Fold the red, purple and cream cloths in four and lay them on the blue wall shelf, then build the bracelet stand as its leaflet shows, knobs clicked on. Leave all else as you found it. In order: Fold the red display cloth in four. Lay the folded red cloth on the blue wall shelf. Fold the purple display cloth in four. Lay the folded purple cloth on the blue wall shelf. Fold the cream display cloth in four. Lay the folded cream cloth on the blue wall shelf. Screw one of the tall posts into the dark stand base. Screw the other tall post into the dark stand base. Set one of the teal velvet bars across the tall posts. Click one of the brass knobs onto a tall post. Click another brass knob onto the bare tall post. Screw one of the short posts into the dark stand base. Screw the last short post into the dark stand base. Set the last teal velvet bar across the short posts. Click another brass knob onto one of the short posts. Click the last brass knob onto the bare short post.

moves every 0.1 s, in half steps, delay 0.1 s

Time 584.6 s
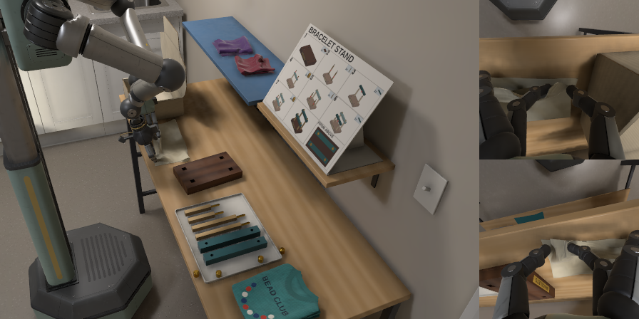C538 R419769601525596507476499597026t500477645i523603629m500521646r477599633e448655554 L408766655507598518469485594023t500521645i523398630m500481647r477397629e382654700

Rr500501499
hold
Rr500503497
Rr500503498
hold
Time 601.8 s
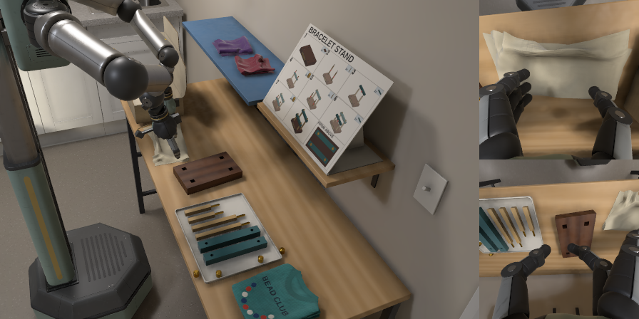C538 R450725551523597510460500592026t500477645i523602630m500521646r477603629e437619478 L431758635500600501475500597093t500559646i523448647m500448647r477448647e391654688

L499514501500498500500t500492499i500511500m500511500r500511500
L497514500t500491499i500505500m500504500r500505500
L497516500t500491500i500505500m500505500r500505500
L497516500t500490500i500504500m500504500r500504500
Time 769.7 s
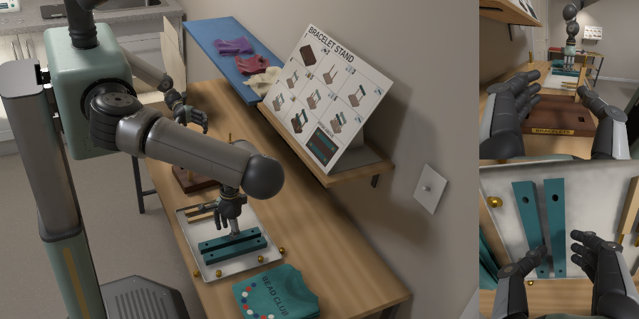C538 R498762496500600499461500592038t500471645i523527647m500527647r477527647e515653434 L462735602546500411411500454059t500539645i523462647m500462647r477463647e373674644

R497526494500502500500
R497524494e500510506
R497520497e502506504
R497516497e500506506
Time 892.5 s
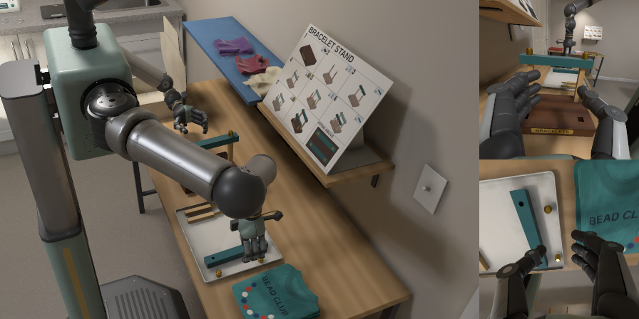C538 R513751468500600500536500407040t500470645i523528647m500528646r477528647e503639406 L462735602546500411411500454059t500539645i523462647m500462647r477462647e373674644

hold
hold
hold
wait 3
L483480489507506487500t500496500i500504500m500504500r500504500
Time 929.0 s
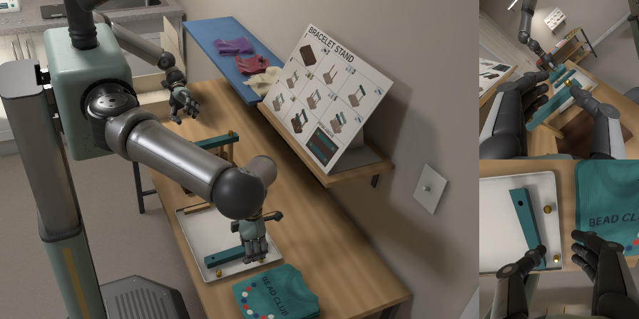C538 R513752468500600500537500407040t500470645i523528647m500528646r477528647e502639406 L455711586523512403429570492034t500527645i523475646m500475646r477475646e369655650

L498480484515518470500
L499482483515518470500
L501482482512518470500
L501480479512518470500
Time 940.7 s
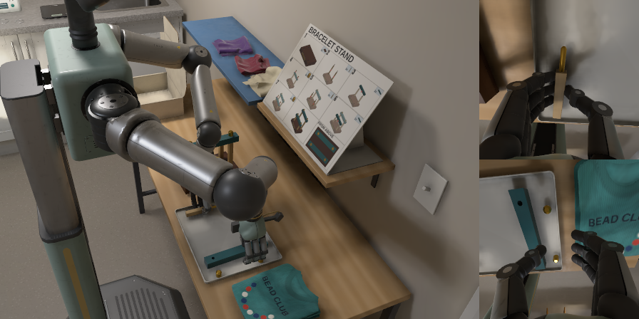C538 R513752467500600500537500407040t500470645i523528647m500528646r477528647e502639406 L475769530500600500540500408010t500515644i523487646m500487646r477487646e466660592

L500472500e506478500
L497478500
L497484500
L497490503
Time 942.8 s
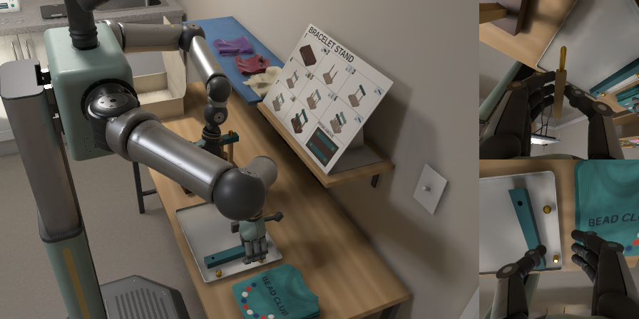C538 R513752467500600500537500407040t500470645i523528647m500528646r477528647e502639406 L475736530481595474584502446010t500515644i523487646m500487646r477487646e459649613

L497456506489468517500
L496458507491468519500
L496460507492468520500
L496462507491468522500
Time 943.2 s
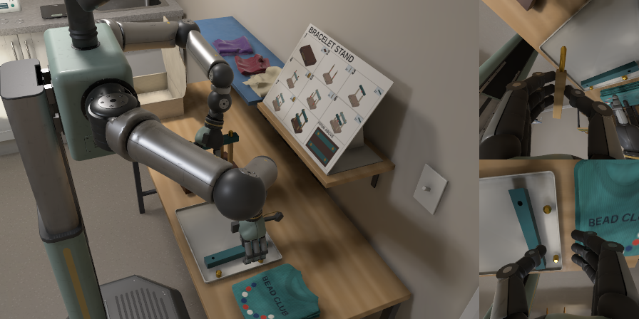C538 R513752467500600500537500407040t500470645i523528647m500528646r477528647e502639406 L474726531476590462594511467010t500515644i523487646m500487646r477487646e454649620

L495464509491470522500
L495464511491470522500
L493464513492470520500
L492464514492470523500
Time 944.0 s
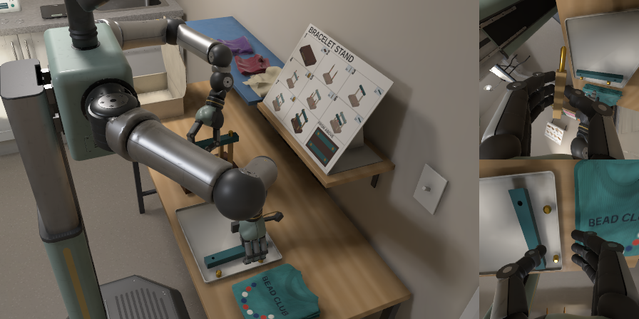C538 R513752467500600500537500407040t500470645i523528647m500528646r477528647e502639406 L473711536472575440591540508010t500515644i523487646m500487646r477487646e442651633

L484470532492472526500
L484476532491472524500
L485478530491472524500
L485482530492474526500
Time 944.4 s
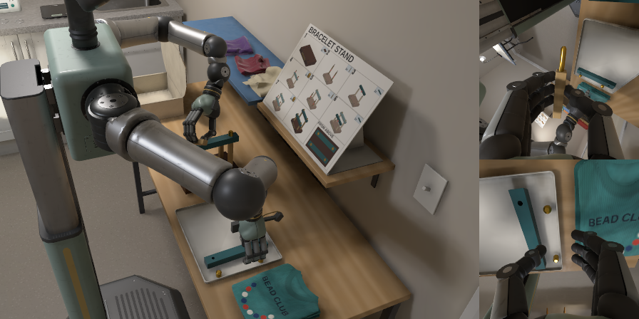C538 R513752467500600500537500407040t500470645i523528647m500528646r477528647e502639406 L470704542473566430578557524010t500515644i523487646m500487646r477487646e431653640

L485484530492474526500
L485486530492474526500
L484488532494474527500
L483490533492474529500
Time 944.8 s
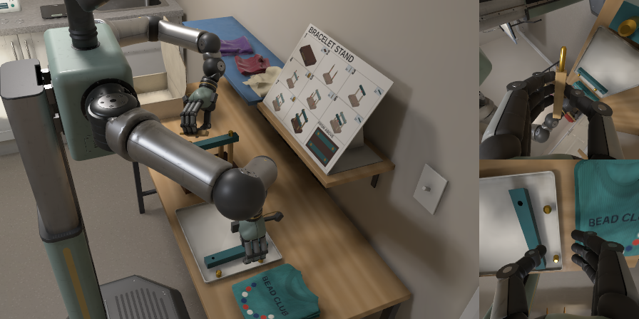C538 R513752467500600500537500407040t500470645i523528647m500528646r477528647e502639406 L467700548477557421560572535010t500515644i523487646m500487646r477487646e420655645

L483494533491474527500
L484494534491476527500
L484496534491476527500
L484496534492476529500
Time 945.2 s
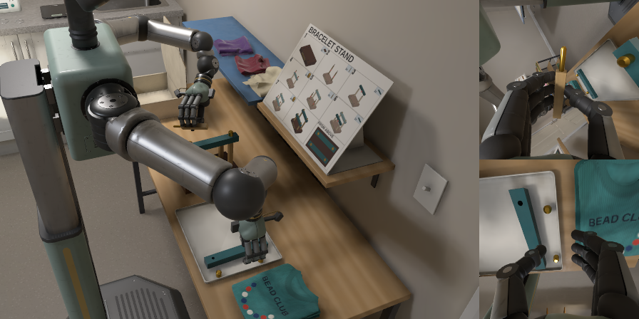C538 R513752467500600500537500407040t500470645i523528647m500528646r477528647e502639406 L464699555481548414536585539010t500515644i523487646m500487646r477487646e408656649

L481496535492476529500
L483496533491476527500
L483498533490478529500
L484498534491478530500
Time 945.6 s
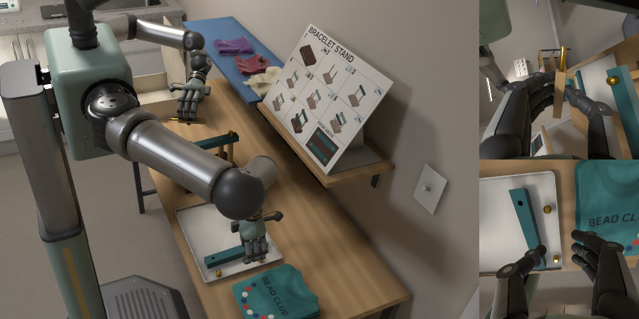C538 R513752467500600500537500407040t500470645i523528647m500528646r477528647e502639406 L461698563489539409510592538010t500515644i523487646m500487646r477487646e396657651

L484498534491478530500
L484500532490478529500
L484502532490478529500
L485504530490478529500
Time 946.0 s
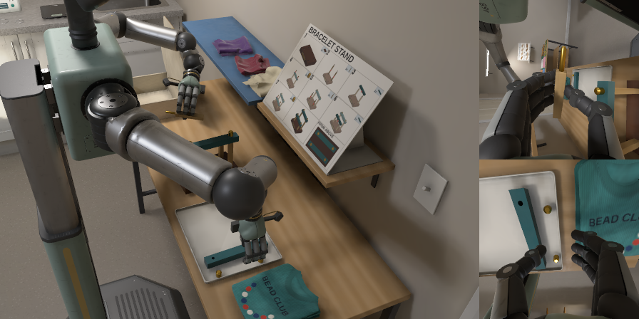C538 R513752467500600500537500407040t500470645i523528647m500528646r477528647e502639406 L458698570497530405482594530010t500515644i523487646m500487646r477487646e385656652

L485508527488478530500
L485512527488480530500
L487516526488480530500
L487518526488480530500
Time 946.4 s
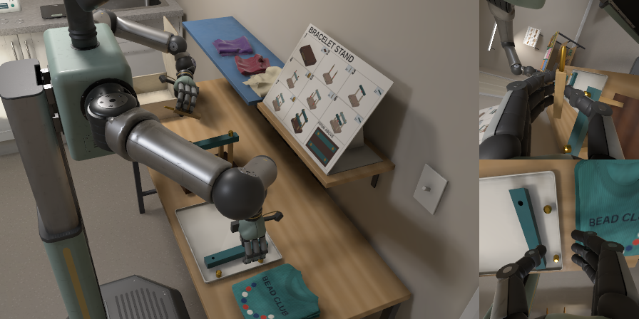C538 R513752467500600500537500407040t500470645i523528647m500528646r477528647e502640406 L455699577506522403458589518010t500515644i523487646m500487646r477487646e375654652

L485526527488480530500
L487534526488482530500
L488538522487482532500
L489540517487482532500
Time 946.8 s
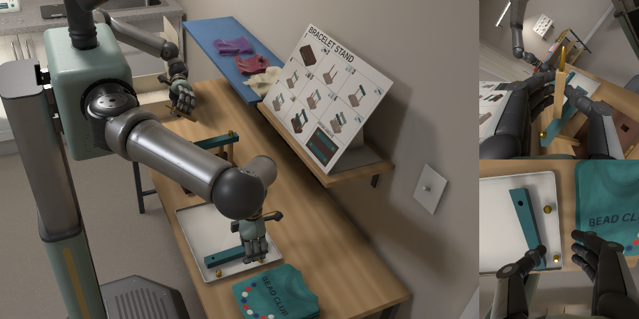C538 R513752467500600500537500407040t500470645i523528647m500528646r477528647e502639406 L453705583516516403437578503010t500515644i523487646m500487646r477487646e369653651

L492538512485482530500
L493538507485482530500
L493538504485482530500e494508497
L494536500485484530500
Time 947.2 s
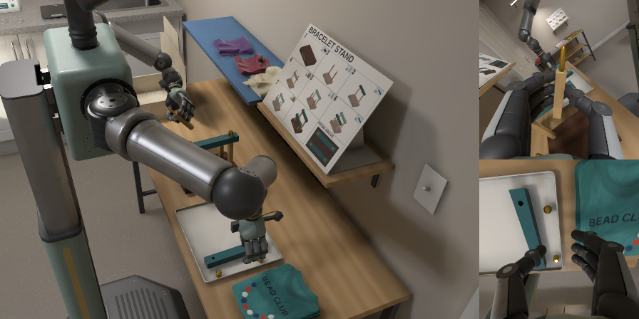C538 R513752468500600500537500407040t500470645i523528647m500528646r477528647e502640406 L452713586526510404421560485010t500515644i523487646m500487646r477487646e366655650

L497536500485484530500
L497536497485486530500
L497522497491492519500
hold
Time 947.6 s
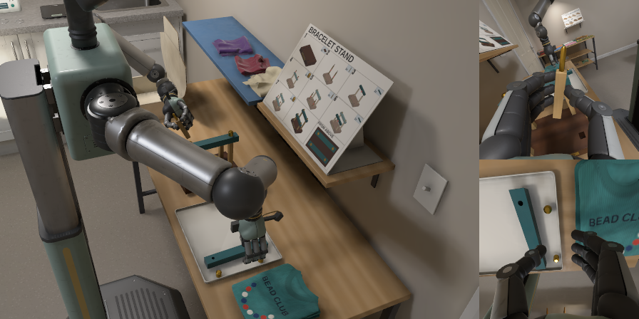C538 R513752468500600500537500407040t500470645i523528647m500528646r477528647e502639406 L451722586535506406412538470010t500515644i523487646m500487646r477487646e365658649

hold
hold
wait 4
L498518496493494513500
L498536496485488527500
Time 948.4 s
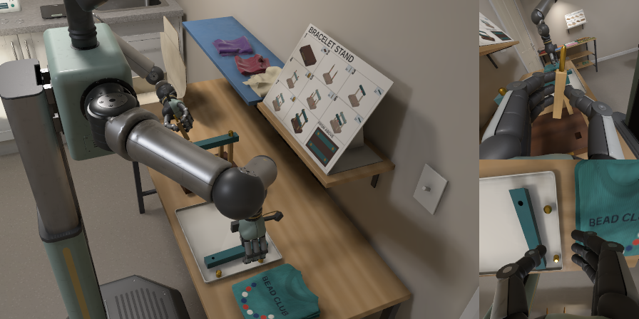C538 R513752468500600500537500407040t500470645i523528647m500528646r477528647e502639406 L451723586536506407412535469010t500515644i523487646m500487646r477487646e365659649

L496542496481486532500
L496544496483488530500
L498550493484490529500
L500556492487490523500
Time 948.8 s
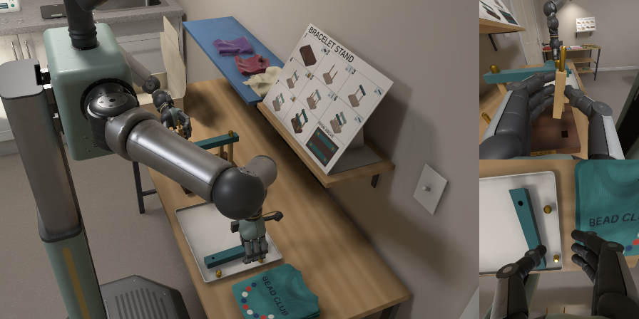C538 R513752468500600500537500407040t500470645i523528647m500528646r477528647e502639406 L451731586542503409410512458010t500515644i523487646m500487646r477487646e365665646

L500558492493494513500
L500554492
L500540492
L498526493
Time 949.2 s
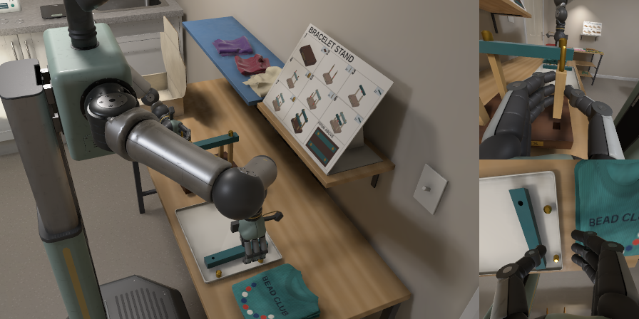C538 R513752467500600500537500407040t500470645i523528647m500528646r477528647e502639406 L452743584546502411411499454010t500515644i523487646m500487646r477487646e367674643

L500512497
L499502499
hold
Lt500479490i500514494m500513494
hold
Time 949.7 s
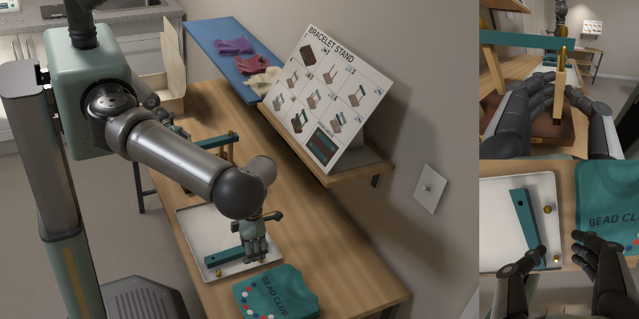C538 R513752468500600500537500407040t500470645i523528647m500528646r477528647e502639406 L452747583546503411411499454010t500515644i523487646m500487646r477487646e369676642

hold
L497500500
L497504500500498500500
L499506499
L499506499500498500500
L499508499500496500500
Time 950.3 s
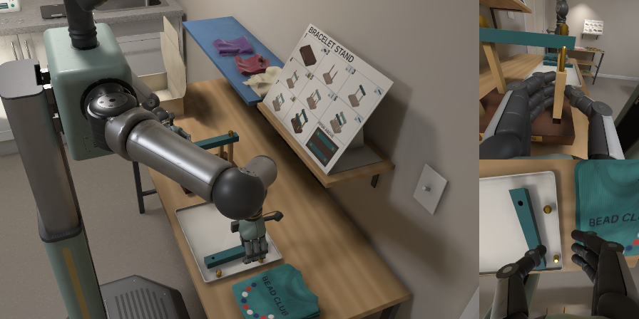C538 R513752468500600500537500407040t500470645i523528647m500528646r477528647e502639406 L452748584547503412412499453010t500515644i523488646m500487646r477487646e368677642

L497510497500496500500
L497508497500496500500
L497506500
L497506500500498500500
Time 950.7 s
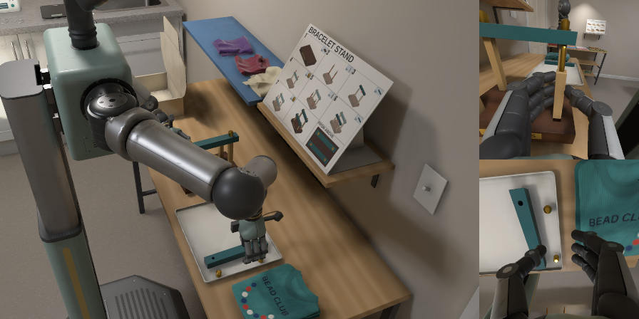C538 R513752467500600500537500407040t500470645i523528647m500528646r477528647e502639406 L451750583549503413413499451010t500515644i523488646m500487646r477487646e368678641

L499504499
L499502499500498500500
hold
hold
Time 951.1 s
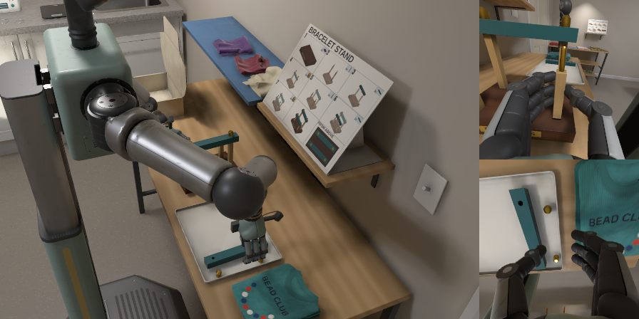C538 R513752468500600500537500407040t500470645i523528647m500528646r477528647e502639406 L451751583550503413413499450010t500515644i523488646m500487646r477487646e367679640

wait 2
L500500500
hold
L499502499
L499502499
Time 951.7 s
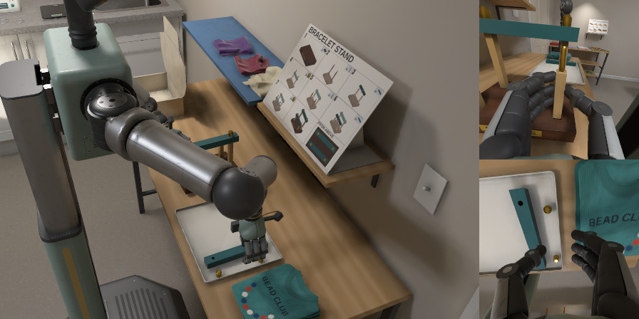C538 R513752468500600500537500407040t500470645i523528647m500528646r477528647e502639406 L452752584550503414414499450010t500515644i523488646m500487646r477487646e368679640

L499502499
L499502499
L499502499
L499502499
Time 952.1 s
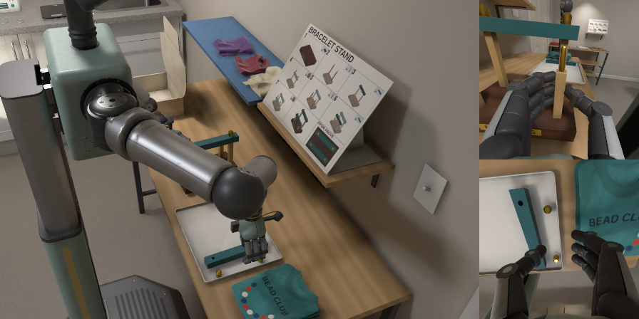C538 R513752468500600500537500407040t500470645i523528647m500528646r477528647e502639406 L452752584550503414414499450010t500515644i523488646m500487646r477487646e368680640

L499502499
hold
L499500499
hold
hold
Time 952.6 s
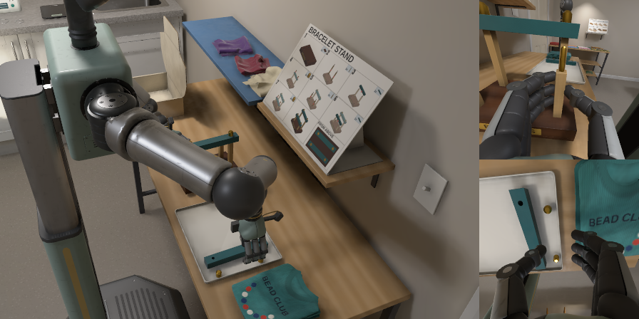C538 R513752467500600500537500407040t500470645i523528647m500528646r477528647e502639406 L452753583550503414414499450010t500515644i523488646m500487646r477487646e368680640

hold
L500500500
hold
L499502499
L497504500
L497504500
L499506499
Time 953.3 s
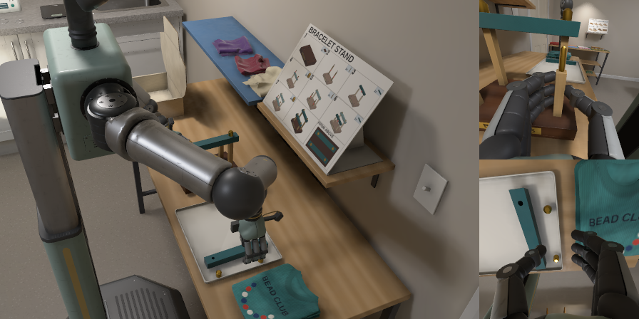C538 R513752467500600500537500407040t500470645i523528647m500528646r477528647e502639406 L452754584550503414414499450010t500515644i523488646m500487646r477487646e368681640

L499506499
L499506499
L499506499
L499506499
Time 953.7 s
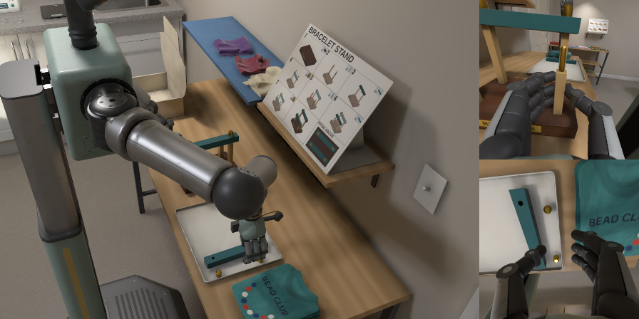C538 R513752467500600500537500407040t500470645i523528647m500528646r477528647e502639406 L452755584550503414414499450010t500515644i523488646m500487646r477487646e369682639

L499506499
L499508499
L499508499
L499506499
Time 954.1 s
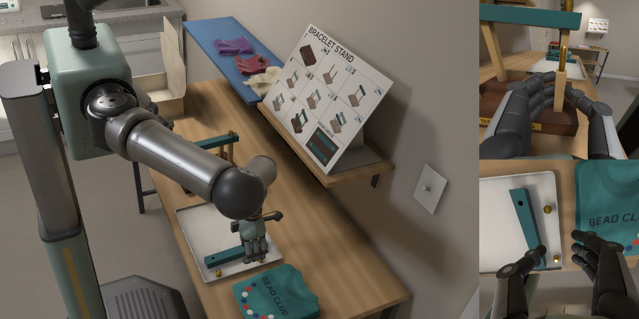C538 R513752467500600500537500407040t500470645i523528647m500528646r477528647e502639406 L452757583550503414414499450010t500515644i523488646m500487646r477487646e370683639

L499504499
L499504499
hold
L499502499
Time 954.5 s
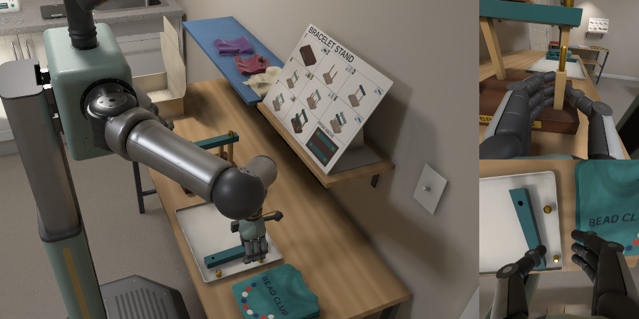C538 R513752468500600500537500407040t500470645i523528647m500528646r477528647e502639406 L452758584550503414414499450010t500515644i523488646m500487646r477487646e371684638

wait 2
Lt500489496i500507497m500507497r500507497
Lt500499500i500501500m500501500r500501500
Lt500501500i500499500m500499500r500499500
L499502499
Lt500500499i500499500m500499500r500499500
Lt500500499i500499500m500499500r500499500
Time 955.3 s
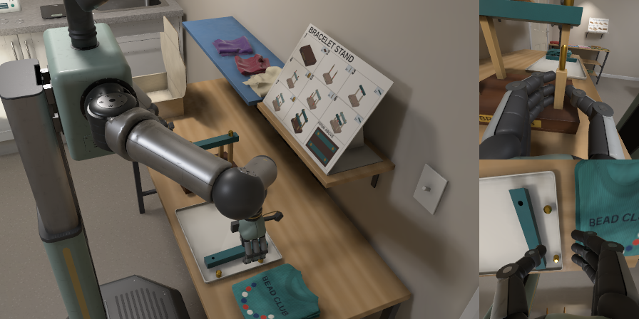C538 R513752468500600500537500407040t500470645i523528647m500528646r477528647e503639406 L452759584550503414414499450014t500518644i523486646m500486646r477486646e371684638

Lt500504500i500495500m500495500r500495500
Lt500510500i500490500m500491500r500491500
Lt500511500i500490500m500490500r500490500
Lt500507500
Li500496500
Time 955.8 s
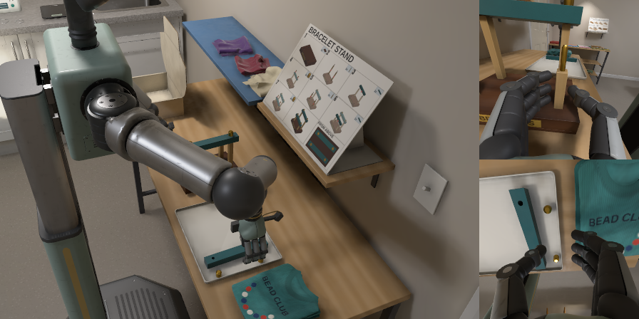C538 R513752467500600500537500407040t500470645i523528647m500528646r477528647e502639406 L452759583550503414414499450029t500525644i523478646m500478646r477478646e371684638

Lr500498500
Lm500499500
hold
hold
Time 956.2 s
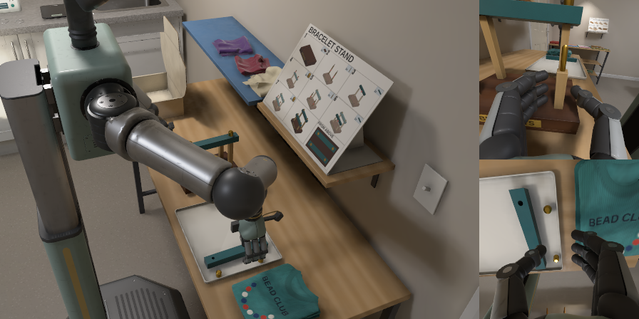C538 R513752467500600500537500407040t500470645i523528647m500528646r477528647e502639406 L452759583550503414414499450036t500528644i523474647m500475646r477474646e371684638

hold
hold
hold
hold
L496498502
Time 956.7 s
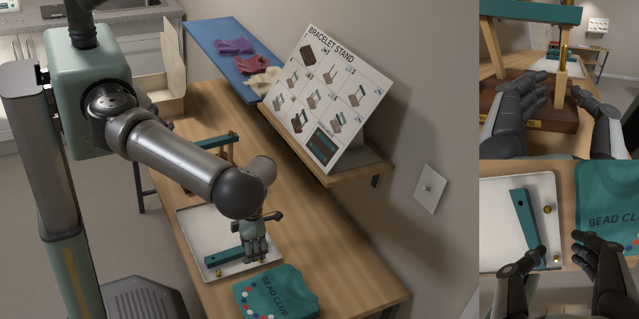C538 R513752467500600500537500407040t500470645i523528647m500528646r477528647e502639406 L452759583550503414414499450036t500528644i523474647m500474646r477474646e371684638

L493498507
L488496516
L484494523
L481492532
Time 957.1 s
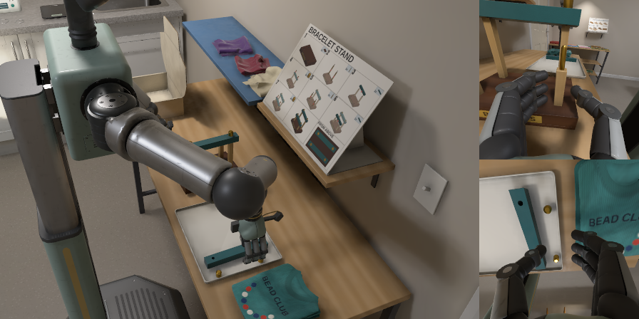C538 R513752467500600500537500407040t500470645i523528647m500528646r477528647e502639406 L450758586550503414414499450036t500528644i523474647m500474646r477474646e370683639

L481492537503500500500
L484492540506498503500
L486490541509496505500
L490490540510496507500
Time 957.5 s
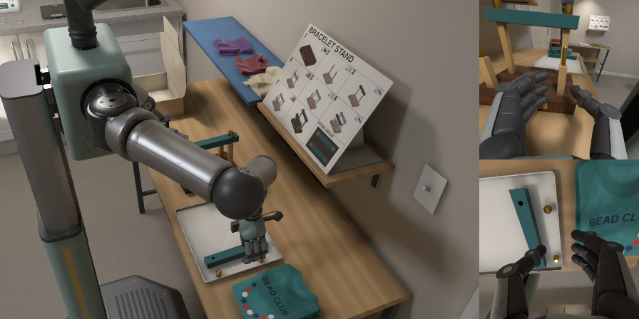C538 R513752468500600500537500407040t500470645i523528647m500528646r477528647e502639406 L447757594551506414414499449036t500528644i523474647m500474646r477474646e368679640

L496490543511494505500
L501490545511494505500
L506490544510496507500
L511490546510496507500
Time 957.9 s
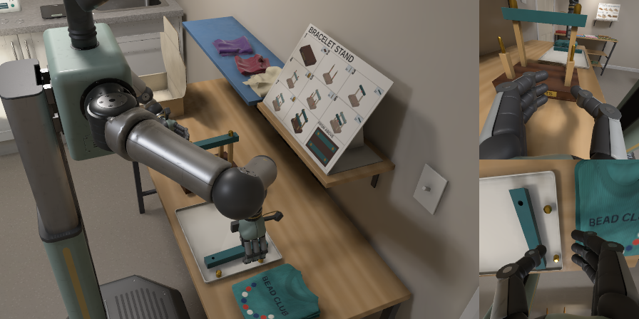C538 R513752468500600500537500407040t500470645i523528647m500528646r477528647e502639406 L446755604554516417416500445036t500528644i523474647m500474646r477474646e365673643

L514490546510494507500
L515492539509496505500
L512494531507498504500
L508496521506498503500
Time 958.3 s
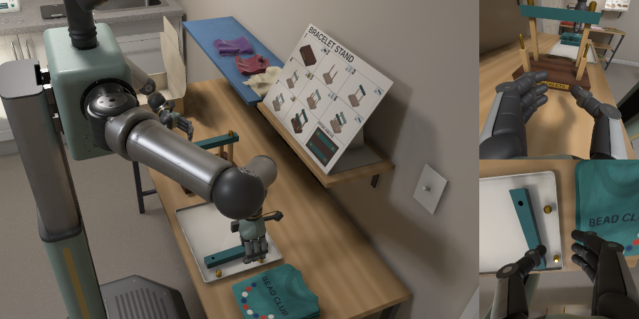C538 R513752468500600500537500407040t500470645i523528647m500528646r477528647e502639406 L449754613555524420418499443036t500528644i523474647m500474646r477474646e365669645

L503496511504498501500
L502496504
L500498500e506496503
hold
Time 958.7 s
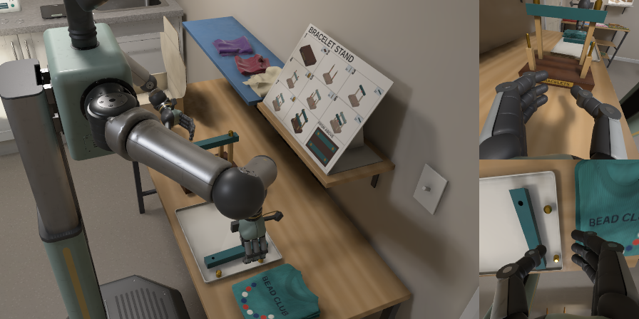C538 R513752468500600500537500407040t500470645i523528647m500528646r477528647e502639406 L450753616556526421419500442036t500528644i523474647m500474646r477474646e365667646

hold
hold
L500498494 B500501500
L501498490 B500504500
L504498487 B500506500
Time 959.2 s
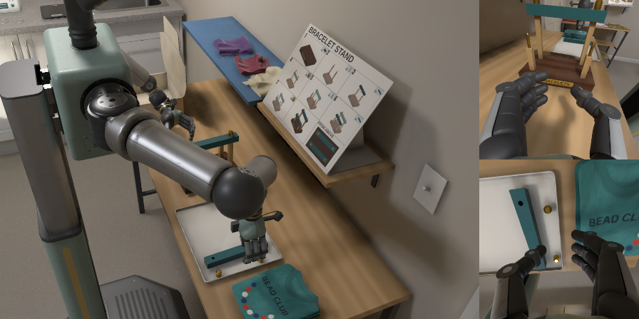C538 R513752468500600500537500407040t500470645i523528647m500528646r477528647e502639406 L451754616556526421419500442036t500528644i523474647m500474646r477474646e366667646

L507500484 B500509500
L508500480 B500511500
L508498477 B500513500
L508498474 B500513501
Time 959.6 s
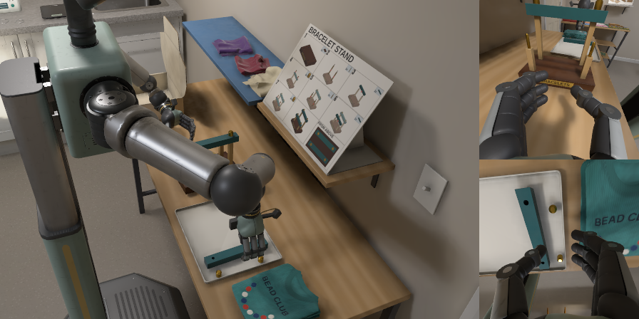C538 R512752471500600500537500407040t500470645i523528647m500528646r477528647e501639410 L451753615556526421419500442036t500528644i523474647m500474646r477474646e365668649

L508498471 B500514501
L510500471 B500515500
L512498470 B500515500
L510498471 B500515500
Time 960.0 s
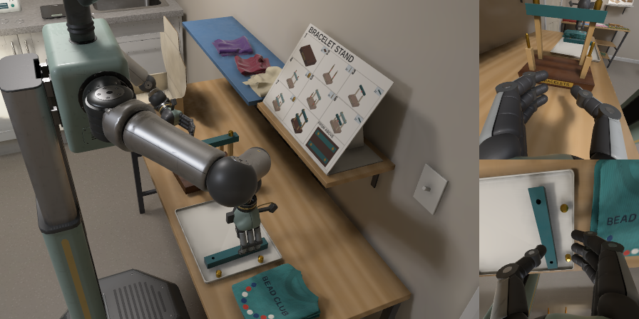C538 R509752477500600500537500407040t500470645i523528647m500528646r477528647e499639415 L451754615556526421419500442036t500528644i523474647m500474646r477474646e362669654

L509498473 B500514500
L509498476 B500513500
L506498479 B500511501
L507498481 B500509501
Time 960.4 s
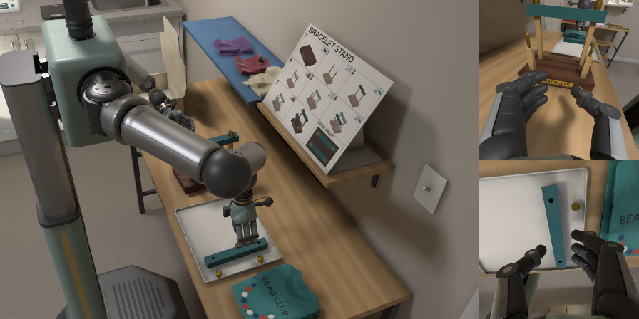C538 R507752482500600500537500407040t500470645i523528647m500528646r477528647e496639421 L451754616556526421419500442036t500528644i523474647m500474646r477474646e360670659

L505498486 B500507500
L501498490 B500504500
L500498494
hold
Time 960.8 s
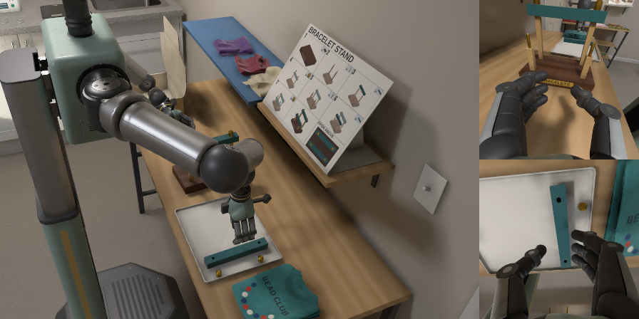C538 R506752486500600500537500407040t500470645i523528647m500528646r477528647e495639424 L450754616556526421419500442036t500528644i523474647m500474646r477474646e359671662

L500498497
hold
hold
hold
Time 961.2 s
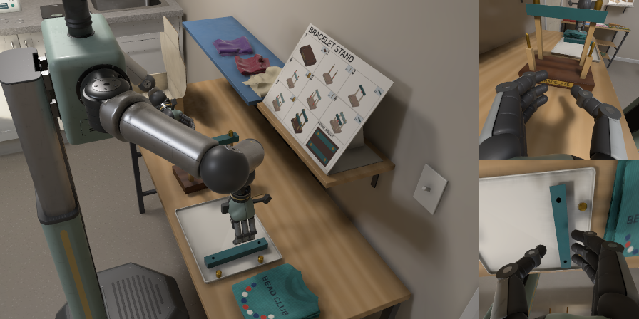C538 R506752485500600500538500407040t500470645i523528647m500528646r477528647e495639424 L451754615556526422419500442036t500528644i523474647m500474646r477474646e359671662

R499500499
R500504497
R498510496500498500500
R500516494
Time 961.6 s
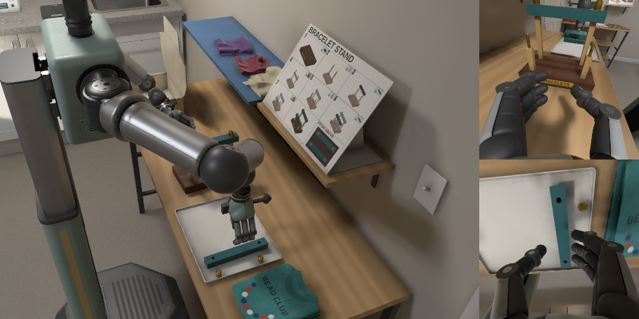C538 R506752485500600500537500407040t500470645i523528647m500528646r477528647e495640424 L451754616556526422419500442036t500528644i523474647m500474646r477474646e359671662

R500522494500498500500
R500526494500498500500
R500528494500496500500
R500528494
